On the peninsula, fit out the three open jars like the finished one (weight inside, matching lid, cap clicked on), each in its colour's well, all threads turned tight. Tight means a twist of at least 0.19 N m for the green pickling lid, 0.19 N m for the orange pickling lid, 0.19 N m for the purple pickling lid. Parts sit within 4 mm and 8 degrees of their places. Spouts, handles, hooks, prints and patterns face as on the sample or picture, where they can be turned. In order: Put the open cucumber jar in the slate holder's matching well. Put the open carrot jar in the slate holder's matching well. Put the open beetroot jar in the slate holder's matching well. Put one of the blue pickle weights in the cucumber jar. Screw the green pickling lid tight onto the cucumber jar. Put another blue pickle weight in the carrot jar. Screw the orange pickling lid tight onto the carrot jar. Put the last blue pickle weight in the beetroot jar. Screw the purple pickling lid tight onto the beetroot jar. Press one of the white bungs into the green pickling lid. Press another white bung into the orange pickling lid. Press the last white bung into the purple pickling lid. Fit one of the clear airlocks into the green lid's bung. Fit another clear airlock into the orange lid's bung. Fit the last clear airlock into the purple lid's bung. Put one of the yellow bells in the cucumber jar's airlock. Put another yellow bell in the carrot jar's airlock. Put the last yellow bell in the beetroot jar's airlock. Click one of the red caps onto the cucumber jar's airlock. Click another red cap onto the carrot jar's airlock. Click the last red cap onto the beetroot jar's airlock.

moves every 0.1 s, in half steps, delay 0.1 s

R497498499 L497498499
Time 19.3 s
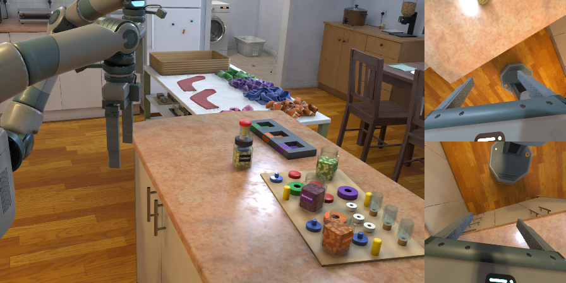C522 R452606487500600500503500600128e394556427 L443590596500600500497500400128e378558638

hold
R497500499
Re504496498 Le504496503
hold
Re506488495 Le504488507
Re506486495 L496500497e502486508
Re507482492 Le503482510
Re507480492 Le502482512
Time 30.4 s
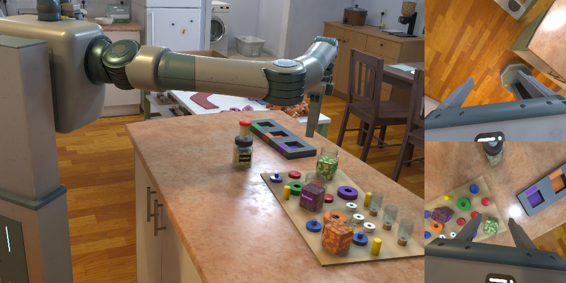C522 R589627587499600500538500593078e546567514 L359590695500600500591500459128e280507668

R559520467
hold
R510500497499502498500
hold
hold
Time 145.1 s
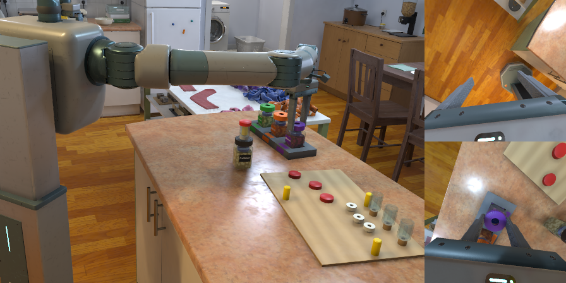C522 R584640635500600500420500440059e551568556 L359590695500600500591500459128e280507667

R498496501500536500500
R498496501500522500500
hold
hold
hold
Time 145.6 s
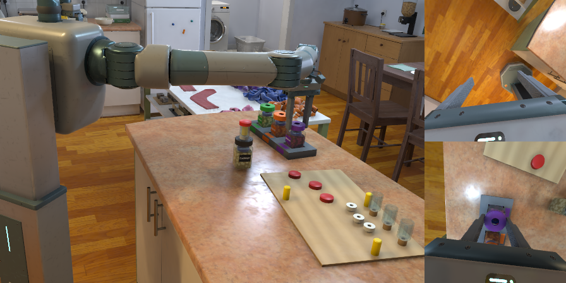C522 R584640635500600500407500463059e551568557 L359590695500600500591500459128e280507667

hold
R498496501502502499511
hold
hold
R496498497500500500500
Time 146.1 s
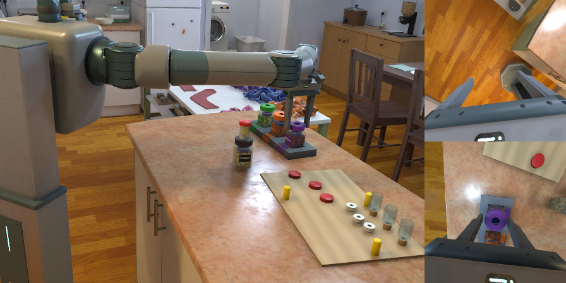C522 R584640635500600500407500464070e551568556 L359590695500600500591500459128e280507667

hold
hold
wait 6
R498468496
R500440491
R505410470500498500500
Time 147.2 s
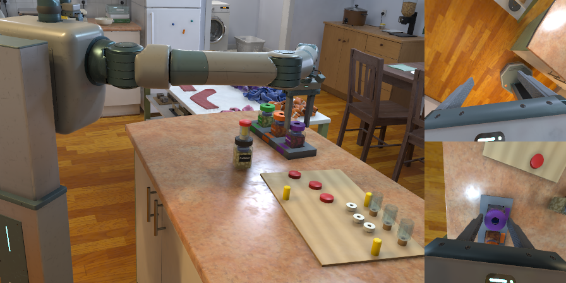C522 R584638635500600500407500464070e551568556 L359590695500600500591500459128e280507667

R511402443500494500500
R517416408500488500500
R524436381500484500473
R527460366500482500500
R528478359500482500500
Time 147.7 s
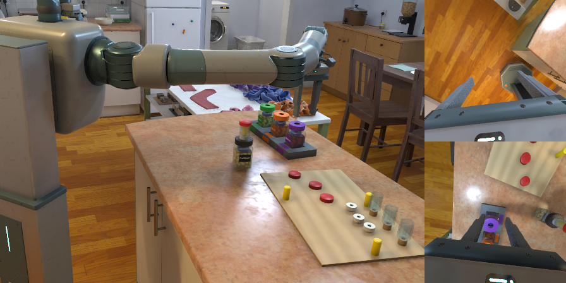C522 R587622620500600500409500458045e551564545 L359590695500600500591500459128e280507667

R528492359500482500500
R528500359498482501500
R528508359498480501500
R527512357498480501500
R527516357500480500500
